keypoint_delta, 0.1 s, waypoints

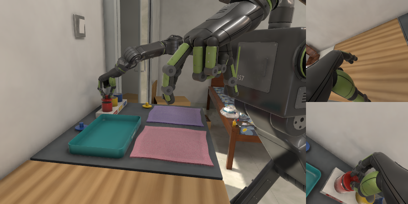R -213 246 951, -7 100 4, -99 -8 14, 7, tips 15 34 124, 24 56 125, 6 56 125, -10 43 56, -22 42 51. L 82 77 332, 0 100 0, 96 0 29, 96, tips 15 12 123, 24 -105 124, 6 -106 125, -10 -40 66, -21 -39 60. Base. Camera 346, 1 28 96, 100 -2 0

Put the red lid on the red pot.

R501514498491500504506500502t501511497i498493497m500496498r500500500l501498501 L500500501500499499500499499t500500500i499500500m500500500r500500500l500500500 B500500500
